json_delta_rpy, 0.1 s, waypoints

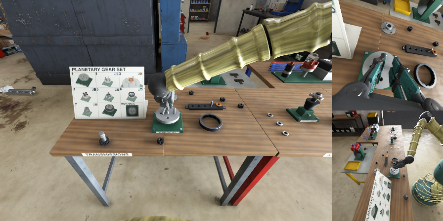R 722 129 1003, 61 -2 -79, 4 -100 6, 19. Base. Camera 134 17 1449, 75 16 -64, 20 -98 0

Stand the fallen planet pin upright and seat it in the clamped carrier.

{"arm": {"position": {"x": -10.4, "y": 14.1, "z": -4.2}, "rotation": {"roll": 0.9, "pitch": -13.1, "yaw": -2.4}}, "base": {"forward": 0.3, "left": 0.0, "turn_left": 0.0}}
